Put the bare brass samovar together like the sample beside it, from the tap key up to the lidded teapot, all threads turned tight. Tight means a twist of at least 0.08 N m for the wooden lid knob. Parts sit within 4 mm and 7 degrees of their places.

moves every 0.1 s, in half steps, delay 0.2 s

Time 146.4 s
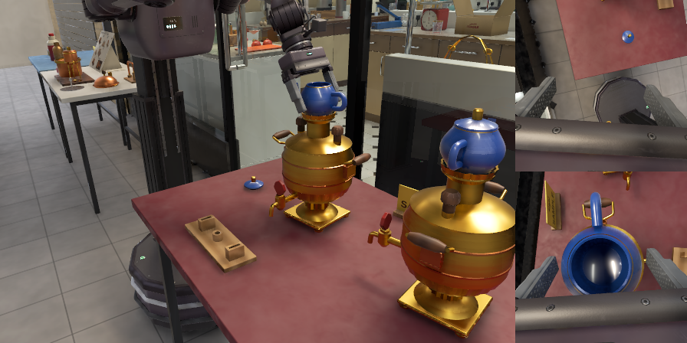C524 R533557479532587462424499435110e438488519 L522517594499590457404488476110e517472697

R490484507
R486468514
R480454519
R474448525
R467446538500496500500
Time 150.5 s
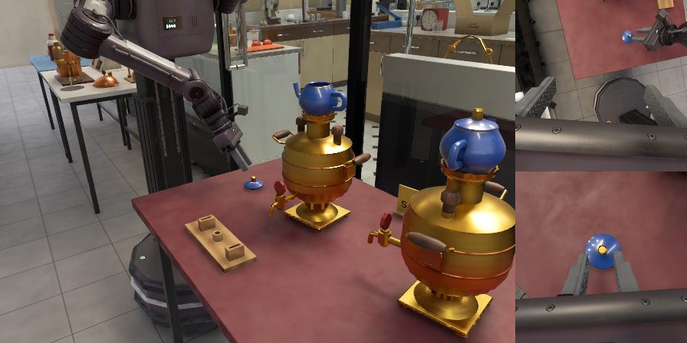C524 R488615529549587490480500402030e399514499 L522517594499590457404488476110e517472697

R514528497
R513524499501500499470
R509516497
R503508497
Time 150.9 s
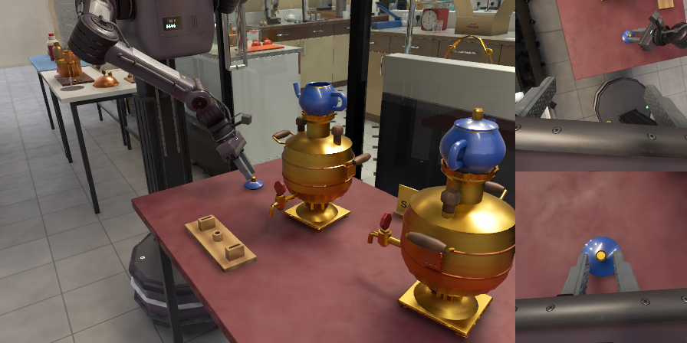C524 R490621528549586489480500402030e403517501 L522517594499590457404488476110e517472697

R499502499
hold
hold
hold
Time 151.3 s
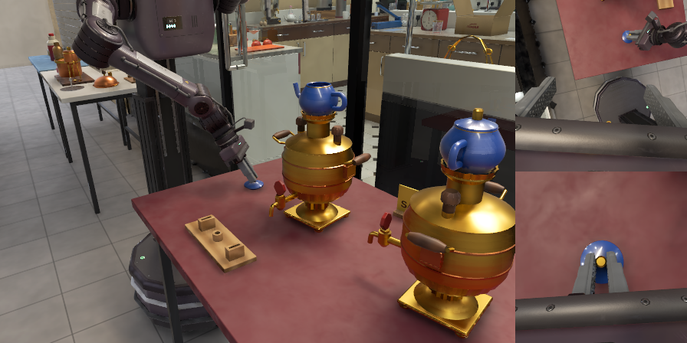C524 R492624528550586490480500402013e404519502 L522517594499590457404488476110e517472697

hold
R497486500
R497468497
R496434487
R493408476e476444481
R491398464e471434481
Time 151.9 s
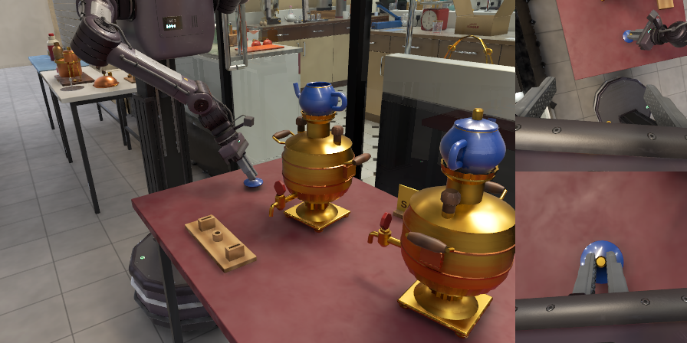C524 R492621527550586490480500402012e403517501 L522517594499590457404487476110e517472697

R491398459
R492400455500502500500
R495400452500506500500
R497400453500512500500
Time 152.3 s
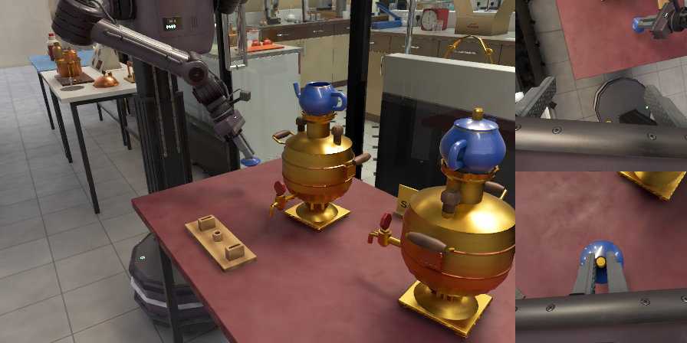C524 R490600520550586490480500402012e395504497 L522517594499590457404487476110e517472697

R498400452500516500500
R504402452500516500500
R508402451500518500500e501450504
R511402451500518500500
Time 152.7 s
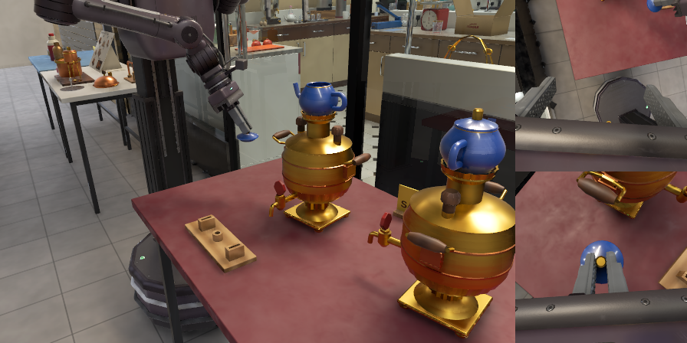C524 R490578510549586486472501404012e388494496 L522517594499590457404487476110e517472697

R518402452500516500500
R526406455500516500500
R535408455500516500500
R549414458500512500500
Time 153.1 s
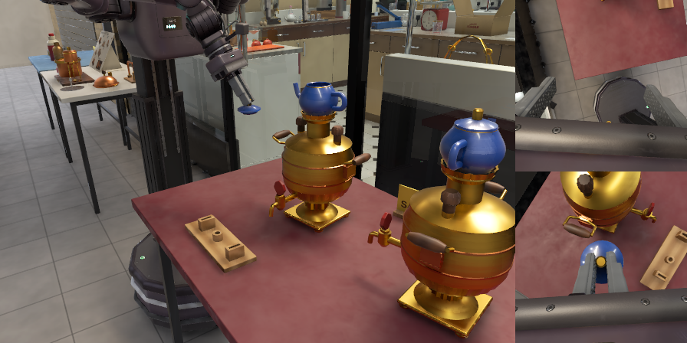C524 R493556498547586480460501408012e389483497 L522517594499590457404488476110e517472697

R560422461
R574436464497502500500
R587452469
R594474473e600486543
